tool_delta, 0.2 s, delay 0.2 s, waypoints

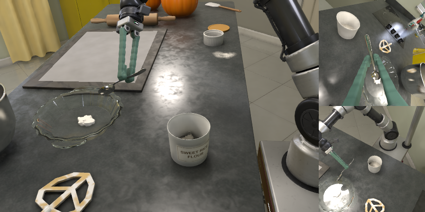R -114 360 673, -10 66 -74, -64 -62 -46, 7. Camera 520, -4 57 82, 100 7 0

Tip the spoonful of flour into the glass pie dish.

R535434491524481484493
